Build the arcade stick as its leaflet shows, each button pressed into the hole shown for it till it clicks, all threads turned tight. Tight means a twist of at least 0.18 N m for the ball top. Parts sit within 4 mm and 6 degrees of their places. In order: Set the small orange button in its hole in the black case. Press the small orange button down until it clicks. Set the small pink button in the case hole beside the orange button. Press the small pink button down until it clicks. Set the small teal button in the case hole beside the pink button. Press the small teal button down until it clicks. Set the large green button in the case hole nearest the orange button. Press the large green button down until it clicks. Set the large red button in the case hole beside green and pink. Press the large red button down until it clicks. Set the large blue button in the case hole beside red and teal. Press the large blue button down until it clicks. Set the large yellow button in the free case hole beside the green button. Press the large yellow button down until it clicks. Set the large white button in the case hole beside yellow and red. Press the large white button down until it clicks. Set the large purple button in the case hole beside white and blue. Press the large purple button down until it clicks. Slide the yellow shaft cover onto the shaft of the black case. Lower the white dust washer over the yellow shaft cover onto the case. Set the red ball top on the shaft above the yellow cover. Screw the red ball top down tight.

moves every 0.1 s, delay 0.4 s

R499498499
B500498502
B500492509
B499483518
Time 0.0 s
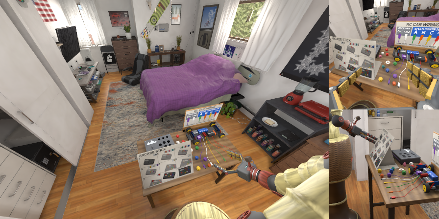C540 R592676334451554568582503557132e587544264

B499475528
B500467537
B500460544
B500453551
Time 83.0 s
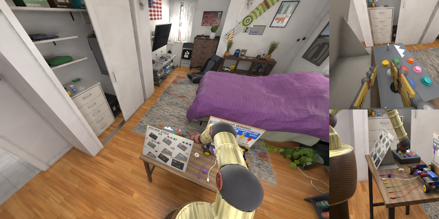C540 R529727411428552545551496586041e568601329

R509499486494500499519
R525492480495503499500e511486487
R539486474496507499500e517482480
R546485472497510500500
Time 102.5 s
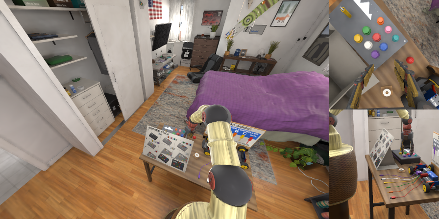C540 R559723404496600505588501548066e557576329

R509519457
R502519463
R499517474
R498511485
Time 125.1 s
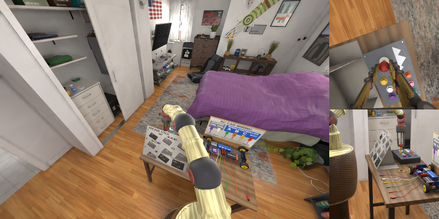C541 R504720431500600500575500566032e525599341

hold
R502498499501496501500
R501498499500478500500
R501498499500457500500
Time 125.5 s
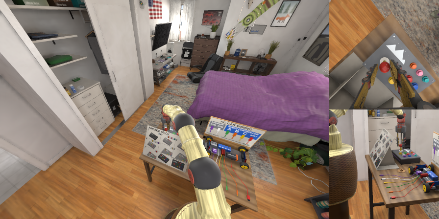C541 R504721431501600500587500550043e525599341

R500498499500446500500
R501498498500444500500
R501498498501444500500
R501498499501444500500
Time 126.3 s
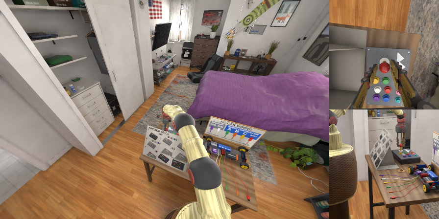C541 R504721431500600500503500600043e525599341

R501498498500444500500
R501498499500444500500
R501498499500444500500
R501498499501444499500
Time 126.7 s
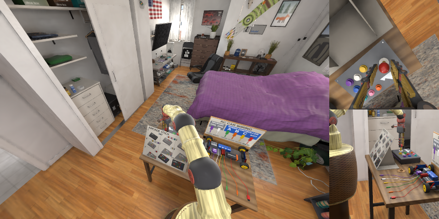C541 R504721431500600500429500570043e525599341

R501498499501444499500
R501497498500444500500
R501498498500444500500
R501498499500444500500
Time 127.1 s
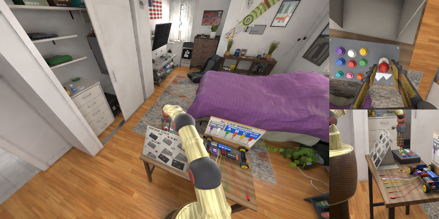C541 R504721431500600500400500497043e525599341

R501498499500444499500
R501498499501444500500
R500498499501444500500
R501498499500444500500
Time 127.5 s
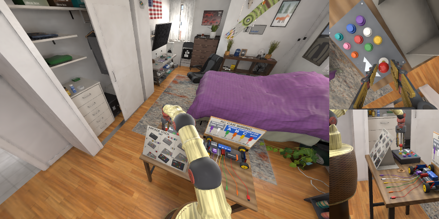C541 R504721431500600500434500425043e525599341

R501498499500444499500
R501498499500444500500
R501498498501444500500
R501498498501444500481
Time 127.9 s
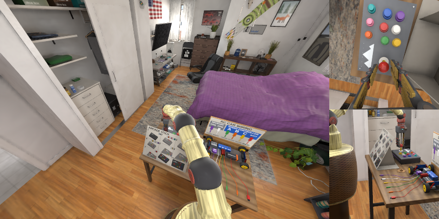C541 R504720431500600500509500400043e525600341

R501498498500444499500
R501498499500448499500
R501499499500467500500
R501499499500487501500
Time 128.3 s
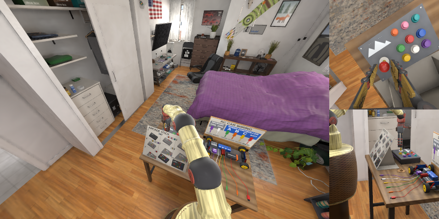C541 R504721431500600500579500438043e525599341

hold
hold
hold
hold
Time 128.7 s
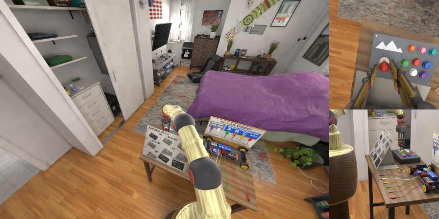C541 R504721431500600500600500493033e525600341

R501498499500523500500
R501498499500545500500
R501498499500555500500
R501498499500556501500
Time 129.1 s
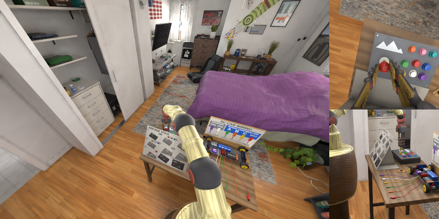C541 R504721431500600500600500494032e525600341

R501498498500556501500
R501498498500556501500
R501498498500556500500
R501498498500557501500
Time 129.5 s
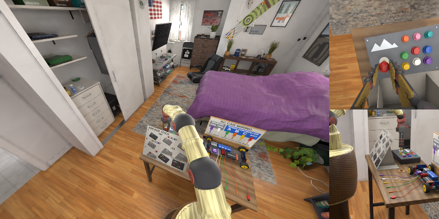C541 R504721431500600500578500437032e525600341

R501498497500557501500
R501498497500556501500
R501498497500556500500
R501497497500556500500
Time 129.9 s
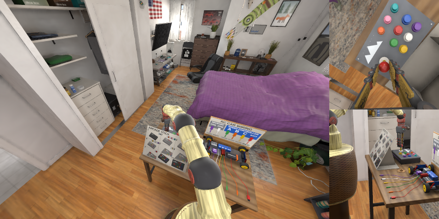C541 R504721431500600500508500400032e525600341

R501497497500556501500
R501497496500554501500
R501497496500541501500
R500497496499527501500
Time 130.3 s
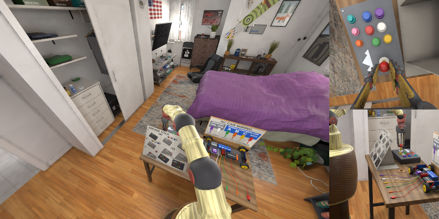C541 R504721431500600500441500420032e525600341

R500497496499520501500
R500497496499519501500
R500497496499519501500
R500497496499521501500
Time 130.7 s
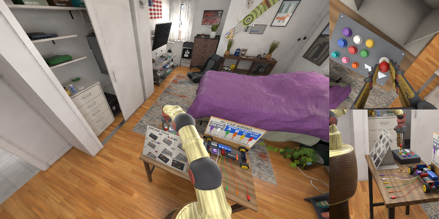C541 R504721431500600501401501484032e525599340

R500497496499533501500
R500497496499547501500
R500497496499554502500
R499497497500556502500
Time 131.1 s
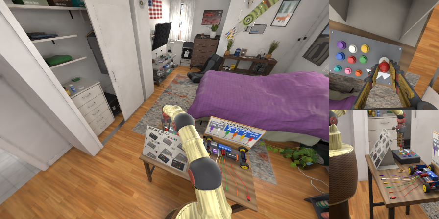C541 R504721431501600501401501512032e525599340

R499497497500556502500
R499497497500556501500
R499497497501556501500
R499497497501556501500
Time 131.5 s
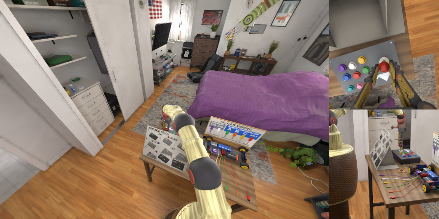C541 R504721431501600500430501571032e525600340

R499497498501556501500
R499497498501556501500
R499497498501556501500
R499497498501553501511
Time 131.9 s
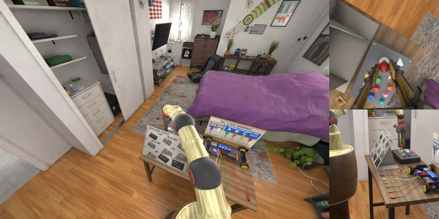C541 R504721431501600500504500600032e525600341

R499497499501534501500
hold
R500497499500502500500
hold
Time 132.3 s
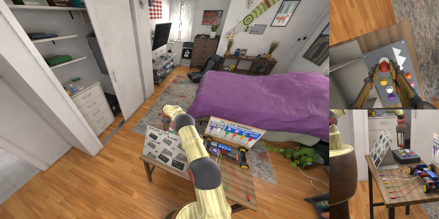C541 R504721431500600500575500566032e525600341

hold
R501498498500496500500
R501498498500477500500
R501498499500457500500
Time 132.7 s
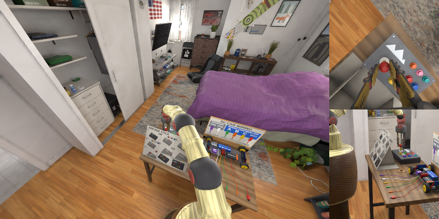C541 R504721431500600500587500549041e525600341

R501498499500446500500
R501498499500444500500
R501498498500444500500
R501498498501444500500
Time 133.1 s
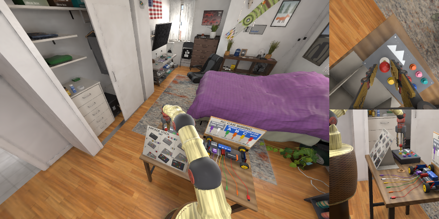C541 R504721431501600500574500567043e525600341

R501498499501444500500
R501497499500444500500
R501497499500444500500
R501498499500444500500
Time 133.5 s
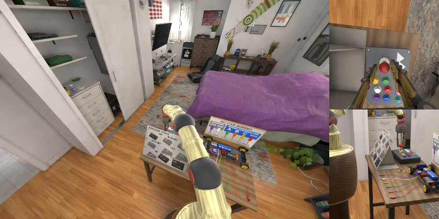C541 R504721431500600500503500600043e525600341

R501498499500444499500
R501498499500444499500
R501498499500444500500
R501498498500444500500
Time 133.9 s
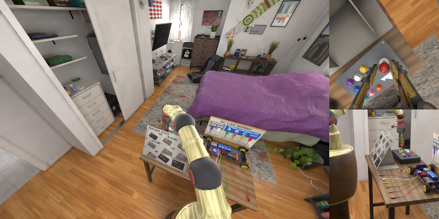C541 R504721431500600500429500571043e525600341

R501498498501444500500
R501498498501444500500
R501498499500444500500
R501498500500444499500
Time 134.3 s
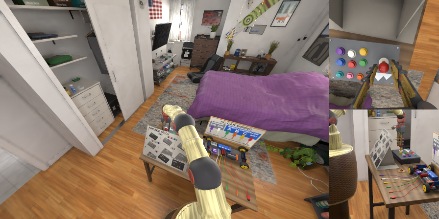C541 R504721431500600500400500497043e525600341

R501498499501444499500
R501498498501444500500
R501497498500444500500
R501498499500444499500
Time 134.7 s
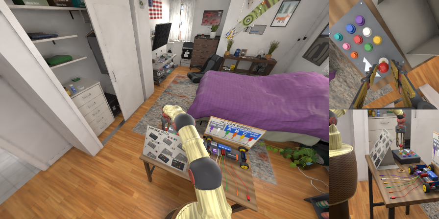C541 R504721431500600500433500425043e525600341

R501498500500444499500
R501498499500444500500
R501498499500444500500
R501498498500444500481
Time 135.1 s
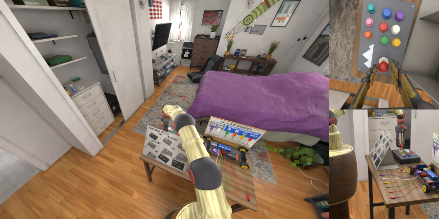C541 R504721431500600500508500400043e525600341

R501498498501444500500
R501498498501448500500
R501499498500466500500
hold
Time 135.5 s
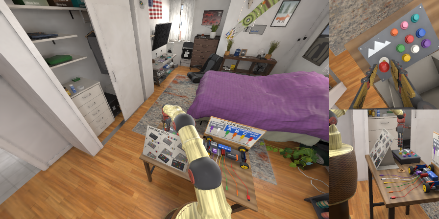C541 R504721431500600500578500438043e525600341

R501498499500498500500
hold
hold
R501498499500523500500
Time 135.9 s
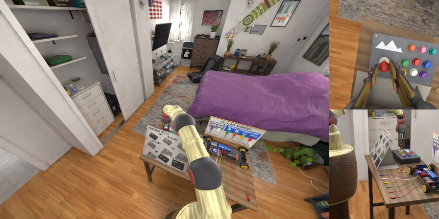C541 R504721431500600500600500493033e525600341

R501498499500545500500
R501498499500555500500
R501498499500556501500
R501498499500557501500
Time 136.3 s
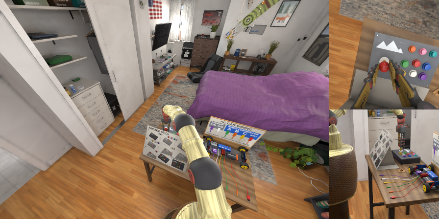C541 R504721431500600500600500491032e525600341

R502498499500556501500
R502498498500556501500
R502498498500556501500
R502498498500556500500
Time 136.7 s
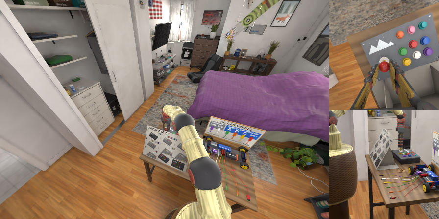C541 R504721431500600500563500423032e525600341

R502498497500554500500
R502498497500541500500
R502498497500528500500
R502498496500520500500
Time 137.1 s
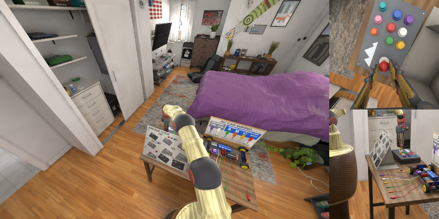C541 R504721431500600500497500400032e526600341

R502498496500519500500
R501498496500519500500
R501498496500521500500
R501498496500533500500
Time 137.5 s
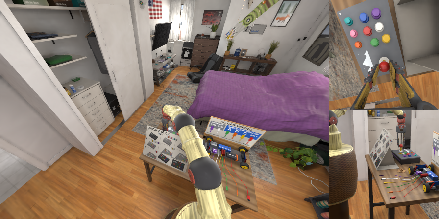C541 R504721431500600500438500422032e526600341

R501498496499547500500
R501498496499554501500
R501498496499556501500
R500498496499556501500
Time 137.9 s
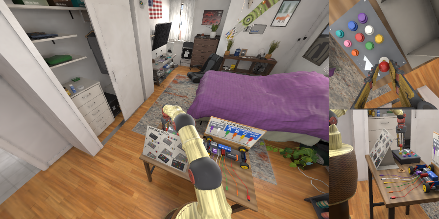C541 R504721431500600501417500444032e525599340

R500498496499556502500
R500498496500556502500
R499498496500556502500
R499498496500556502500
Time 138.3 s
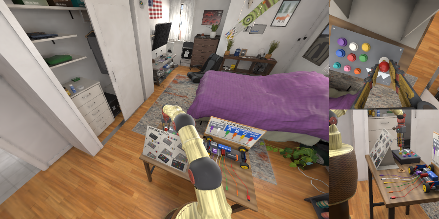C541 R504721431501600501402501519032e525600340

R499498497500556502500
R499498497500556501500
R499498497501556501500
R498498498501556501500
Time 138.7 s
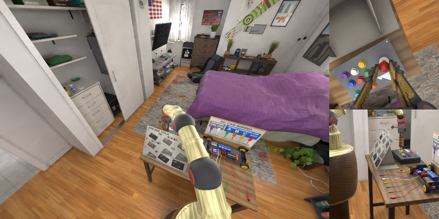C541 R504721431501600500446501584032e525600341

R498498498501556501500
R499498498501556501500
R499498499501553501511
R499498499501534501500
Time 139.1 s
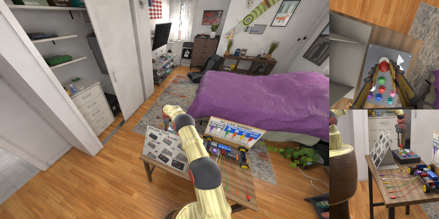C541 R504721431501600500524500597032e525600341

hold
R500497499500502500500
R501498499500500500500
R501498499
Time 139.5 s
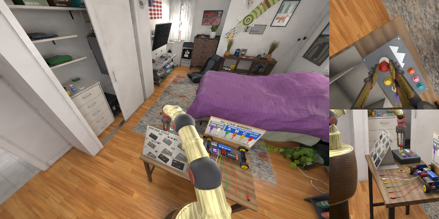C541 R504721431501600500585500553032e525600341

R501498498500496500500
R501497498500477500500
R501498499500457500500
R501498499500446500500
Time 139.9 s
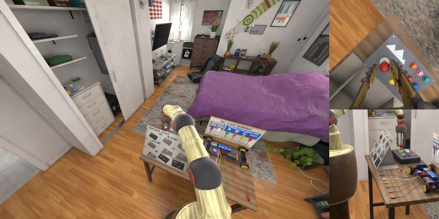C541 R504721431500600500587500549043e525600341

R501498499500444500500
R501498498501444500500
R501498498501444500500
R501498498500444500500
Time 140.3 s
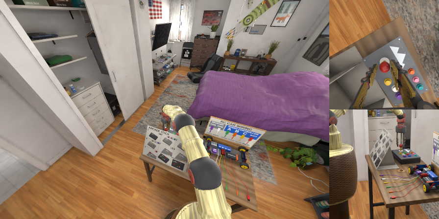C541 R504721431500600500560500580043e525600341

R501498499500444499500
R501498499500444499500
R501498499500444500500
R501497499500444500500
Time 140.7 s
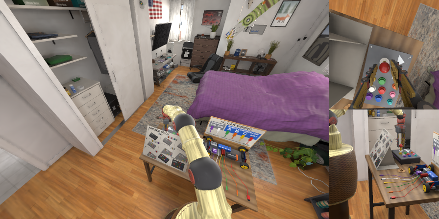C541 R504721431500600500483500599043e525600341

R501498499500444500500
R501498499500444500500
R501498499500444500500
R501498499501444500500
